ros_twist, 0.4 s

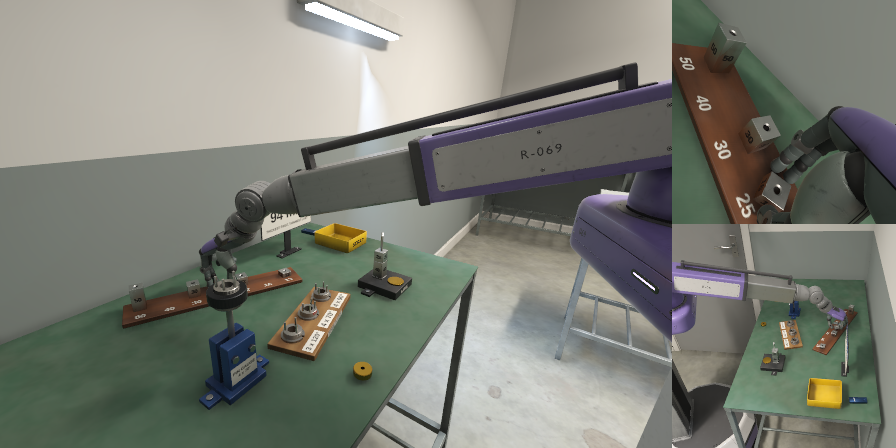R 803 -74 30, 0 0 -100, 98 -21 0, 30, tips 15 25 122, 23 70 123, 6 69 123, -8 31 78, -18 32 70. Base. Camera 392 490 400, 23 -91 -33, -97 -25 1

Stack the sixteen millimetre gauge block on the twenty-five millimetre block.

twist: {linear: {x: -0.001, y: 0.000, z: -0.009}, angular: {x: 0.00, y: 0.00, z: 0.00}}
gripper: {position: 0.006}
thumb: {thumb_x: 0.000, thumb_y: 0.011, thumb_z: -0.005}
index: {index_x: 0.000, index_y: -0.010, index_z: 0.000}
middle: {middle_x: 0.000, middle_y: -0.010, middle_z: -0.004}
ring: {ring_x: 0.000, ring_y: 0.000, ring_z: 0.000}
little: {little_x: -0.001, little_y: -0.001, little_z: -0.004}
cmd_vel: {linear: {x: 0.000, y: 0.000}, angular: {z: 0.000}}
